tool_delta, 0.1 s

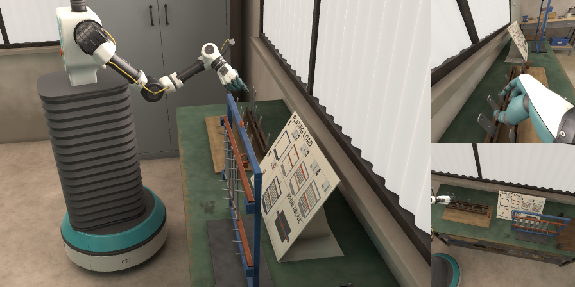R 107 728 1769, 67 74 5, 9 -2 -100, 23, tips 15 21 124, 15 73 126, 7 44 74, -10 40 66, -22 39 59. Base. Camera 1681, -2 49 87, 100 3 0

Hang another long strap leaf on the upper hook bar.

R495505540501500499501t500499500i500501500m500500499r500500500l501500500
